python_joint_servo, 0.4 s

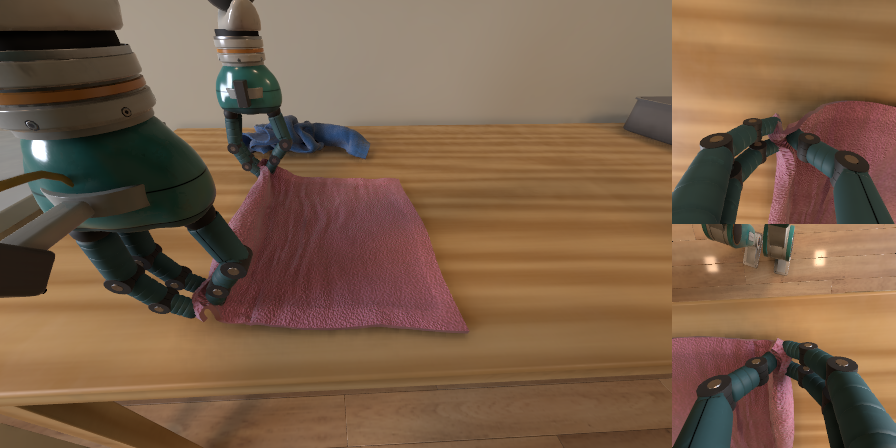R joints 111 3 -94 90 93 -67 1, 282 171 49, 1 0 -100, -29 96 0, 0, tips 0 -13 145, 12 5 147, -12 4 147. L joints 101 56 -106 84 -76 61 -30, 531 237 50, 0 0 -100, 29 -96 0, 2, tips 0 10 145, 12 -10 145, -12 -7 147. Torso joints 469. Base. Head 14 39. Camera 190 21 229, 75 19 -63, 25 -97 0
right.servo_j([1.936, 0.056, -1.648, 1.572, 1.632, -1.173, 0.025])
right.gripper.move(0.000)
right.move_thumb(0.000, -0.013, 0.145)
right.move_index(0.012, 0.005, 0.147)
right.move_middle(-0.012, 0.004, 0.147)
left.servo_j([1.763, 0.986, -1.859, 1.472, -1.326, 1.069, -0.522])
left.gripper.move(0.002)
left.move_thumb(0.000, 0.010, 0.145)
left.move_index(0.012, -0.010, 0.145)
left.move_middle(-0.012, -0.007, 0.147)
torso.move(0.469)
base.move(0.000, 0.000, 0.000)
head.move(0.249, 0.681)

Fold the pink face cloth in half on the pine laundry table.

right.servo_j([1.972, 0.181, -1.604, 1.697, 1.664, -1.210, 0.027])
right.move_thumb(0.000, -0.002, 0.141)
right.move_index(0.012, -0.004, 0.143)
right.move_middle(-0.012, -0.005, 0.144)
left.servo_j([1.838, 0.939, -1.851, 1.448, -1.272, 1.129, -0.501])
left.gripper.move(0.000)
left.move_thumb(0.000, 0.001, 0.141)
left.move_index(0.012, -0.006, 0.144)
left.move_middle(-0.012, 0.004, 0.142)
head.move(0.248, 0.680)
